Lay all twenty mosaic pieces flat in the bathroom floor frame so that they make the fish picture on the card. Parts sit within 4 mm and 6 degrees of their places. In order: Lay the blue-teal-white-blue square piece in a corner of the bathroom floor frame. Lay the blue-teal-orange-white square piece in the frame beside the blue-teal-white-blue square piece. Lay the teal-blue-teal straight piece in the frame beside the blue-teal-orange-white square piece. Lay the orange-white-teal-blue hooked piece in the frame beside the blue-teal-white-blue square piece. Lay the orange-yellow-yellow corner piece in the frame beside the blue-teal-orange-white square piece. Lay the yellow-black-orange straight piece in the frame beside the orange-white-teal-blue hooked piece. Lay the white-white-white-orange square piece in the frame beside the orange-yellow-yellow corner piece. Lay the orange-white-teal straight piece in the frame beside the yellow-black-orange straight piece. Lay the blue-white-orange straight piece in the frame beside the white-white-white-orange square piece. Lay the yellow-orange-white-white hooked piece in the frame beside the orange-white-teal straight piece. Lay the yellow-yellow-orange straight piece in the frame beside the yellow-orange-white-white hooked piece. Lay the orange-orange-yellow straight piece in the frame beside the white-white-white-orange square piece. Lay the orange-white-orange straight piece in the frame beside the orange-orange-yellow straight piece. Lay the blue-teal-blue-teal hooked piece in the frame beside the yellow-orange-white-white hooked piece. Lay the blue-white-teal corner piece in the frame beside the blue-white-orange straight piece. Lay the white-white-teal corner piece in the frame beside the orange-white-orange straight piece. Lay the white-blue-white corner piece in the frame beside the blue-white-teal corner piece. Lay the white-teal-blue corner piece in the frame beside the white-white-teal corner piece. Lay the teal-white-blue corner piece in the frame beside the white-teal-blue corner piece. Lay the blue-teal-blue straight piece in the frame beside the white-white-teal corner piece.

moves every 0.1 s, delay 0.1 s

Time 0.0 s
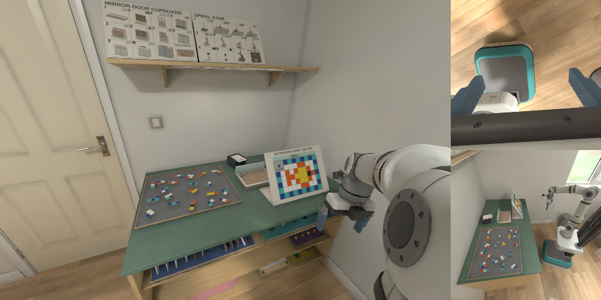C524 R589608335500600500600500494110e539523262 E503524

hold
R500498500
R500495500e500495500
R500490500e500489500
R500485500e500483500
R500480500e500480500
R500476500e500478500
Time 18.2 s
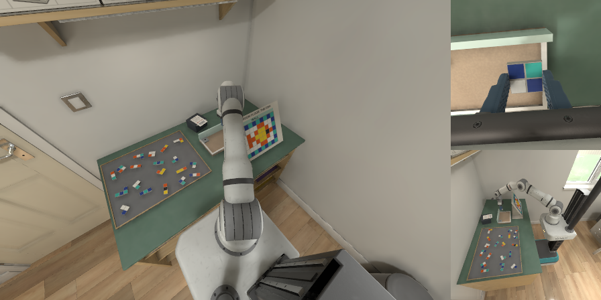C551 R498679457500600500580500560043e502579374 E464551

R501524505
R497533507
R495532506
R497523505
R499511502
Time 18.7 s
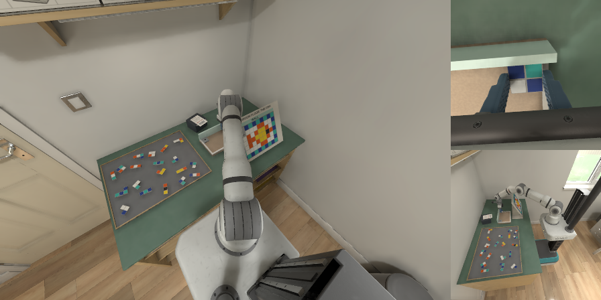C551 R497693460500600499580500559043e502591378 E464551

hold
hold
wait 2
R499501501
R499502502
R499503501
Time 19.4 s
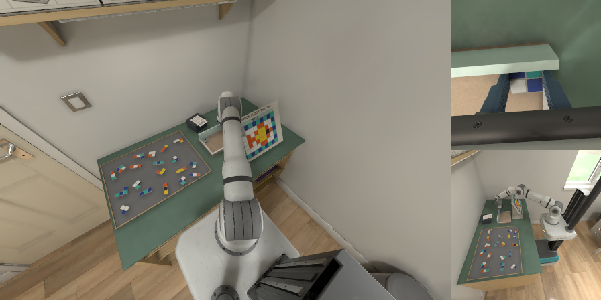C551 R496694460500600500580500559043e502593378 E464551

R500503500
R500503500
R500504500
R500504501
R500504501
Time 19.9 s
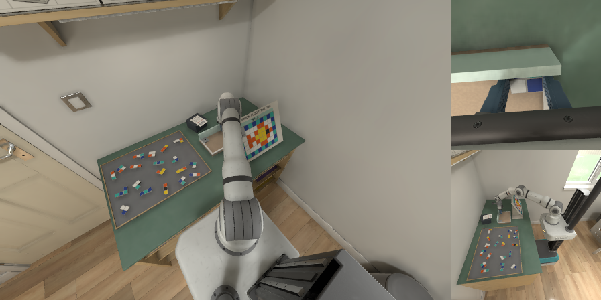C551 R496696460500600500580500559043e502595379 E464551

R500503501
R501503500
hold
hold
hold
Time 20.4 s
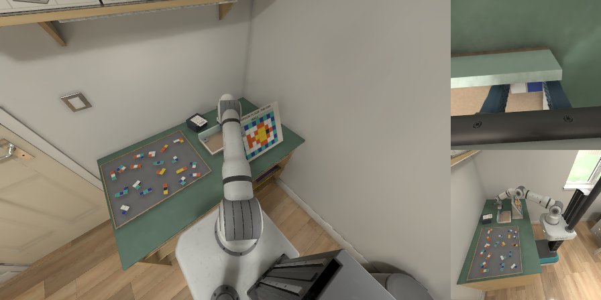C551 R497697461500600500580500559043e502596379 E464551

R500500500500500500504
hold
hold
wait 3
R499488496
R496477490500500501504
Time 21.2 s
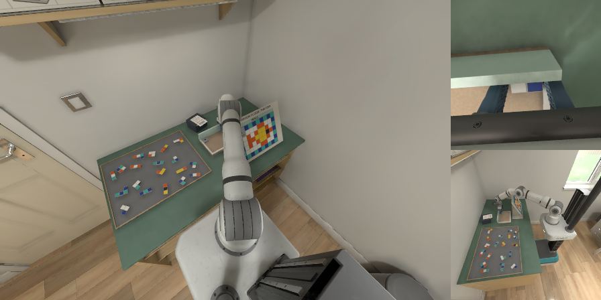C551 R497697461500600500580500559047e502594379 E464551

R481471478501498501500
R466475465501497501500
R452483456501496501500
R447492453501496501500
R445498453502495501500
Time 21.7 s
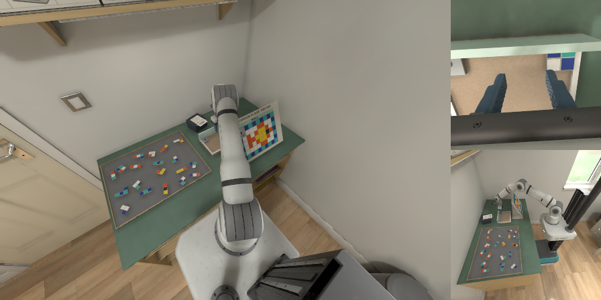C551 R482686446499600502578500563051e492571370 E464551

R444499455502495502500
R442499457501495502500
R440500460501494502500
R438500463502494502500
R437500466502494503500
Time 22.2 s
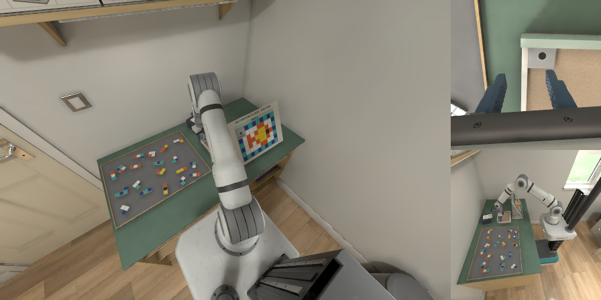C551 R452686424496600505571499570051e476561360 E464551

R435499469502494503500
R434500472501493503500
R433500473501493503500
R433500474502494503500
R433500474502494503500
